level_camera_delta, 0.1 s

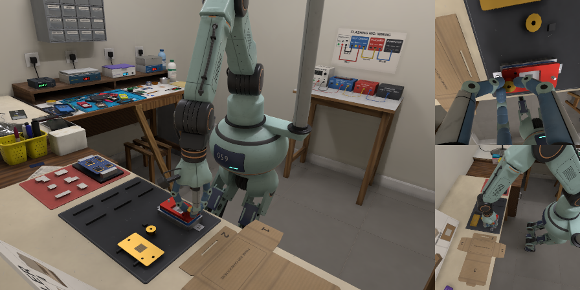R -38 464 622, 0 100 0, -27 0 96, 17, tips 0 -15 145, 14 12 146, -15 -5 141. Base. Camera 514, 2 41 91, 100 -6 0

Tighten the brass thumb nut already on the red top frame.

R499500503500500500488t500499500i500501500m499500500 B500500500
